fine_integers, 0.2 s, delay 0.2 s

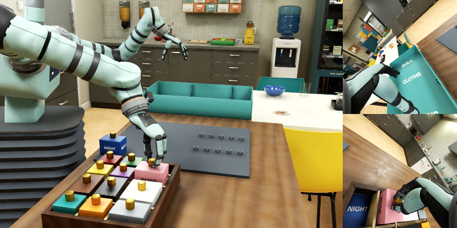R 413 -542 103, -2 1 -100, 58 -82 -1, 9, tips 12 27 105, 19 47 105, 3 51 106. L 565 242 240, 0 0 -100, -100 0 0, 81, tips 13 10 103, 18 -89 104, 3 -90 105. Base. Camera 357 -1286 438, 12 95 -28, 99 -12 1
41303,-54206,10341,-29852,-9458,224,912,1194,2748,10517,1898,4709,10507,338,5129,10573,56497,24185,24034,22208,-22212,-48,8060,1278,1032,10332,1779,-8902,10426,345,-8951,10525,0,0,0

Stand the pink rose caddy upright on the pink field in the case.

41357,-54160,9276,-29852,-9468,219,0,1288,3943,10183,1829,4099,10253,461,4504,10336,56481,24179,24045,22205,-22207,-47,8060,1278,1032,10332,1779,-8902,10426,345,-8951,10525,7,6,3
